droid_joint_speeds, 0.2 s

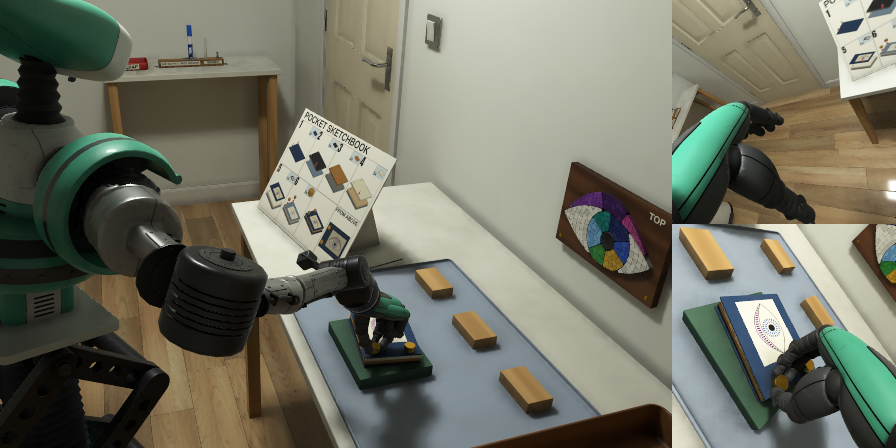R joints 80 107 -95 126 -122 35 -144, 396 -414 73, 0 0 -100, 100 -1 0, 12, tips 14 34 123, 23 60 125, 6 62 125, -10 43 56, -22 42 51. L joints 7 76 51 113 84 -104 12, 383 457 387, 0 0 -100, -100 0 0, 96, tips 15 12 123, 21 -106 124, 4 -106 125, -13 -107 122, -28 -104 102. Torso joints 222. Base. Camera -329 -978 771, 66 60 -45, 69 -72 3

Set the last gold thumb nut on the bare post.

[0.00, -0.01, 0.00, -0.01, 0.00, -0.01, 0.00, 1.00, 0.000, 0.000, 0.000, 0.000, 0.000, 0.000, 0.000, 0.000, 0.000, 0.000, 0.000, 0.000, 0.000, 0.000, 0.000, 0.00, 0.00, 0.00, 0.00, 0.00, 0.00, 0.00, 0.00, 0.000, 0.000, 0.000, 0.000, 0.000, 0.000, 0.000, 0.000, 0.000, 0.000, 0.000, 0.000, 0.000, 0.000, 0.000, 0.000, 0.000, 0.000, 0.00]
